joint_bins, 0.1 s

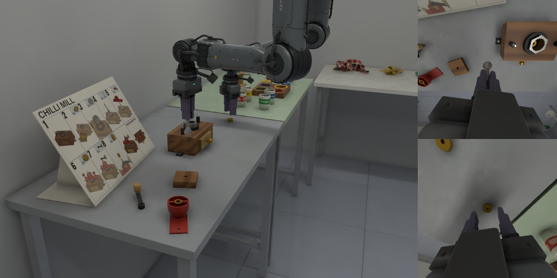R joints -3 8 3 76 -26 -71 -25, 380 -295 53, 0 0 -100, 73 -68 0, 46. L joints -9 5 -23 103 20 -93 -6, 356 148 173, 0 0 -100, -15 -99 0, 9. Torso joints 743. Base. Camera -202 1199 581, 38 -84 -38, -91 -42 0

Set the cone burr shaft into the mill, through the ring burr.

128 128 128 128 128 128 128 124 139 124 118 122 127 123 133 0 128 128 128 128
